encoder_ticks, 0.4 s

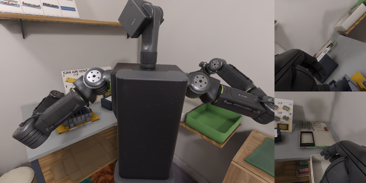R joints -40 67 65 141 105 -72 35, 324 -268 286, -11 51 -85, 98 18 -2, 81, tips 13 -10 103, 18 89 104, 3 90 105, -11 90 102, -24 88 86. L joints -45 42 45 116 115 -62 -73, 323 380 100, 35 -30 -89, -58 67 -45, 14, tips 12 -26 104, 20 -52 105, 5 -53 105, -8 -34 55, -18 -33 50. Torso joints 715. Base. Camera -489 42 578, 92 -1 -40, 1 -100 4
1589,2814,2789,3647,3248,1229,2446,81,13,-10,103,18,89,104,3,90,105,-11,90,102,-24,88,86,1533,2525,2556,3367,3351,1344,1212,14,12,-26,104,20,-52,105,5,-53,105,-8,-34,55,-18,-33,50,715,0,0,2048

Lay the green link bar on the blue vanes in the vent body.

1589,2814,2789,3647,3248,1229,2446,81,13,-10,103,18,89,104,3,89,105,-11,90,102,-24,88,86,1478,2506,2666,3509,3242,1391,1483,14,12,-26,104,20,-52,105,5,-53,105,-8,-34,55,-18,-33,50,715,0,0,2048
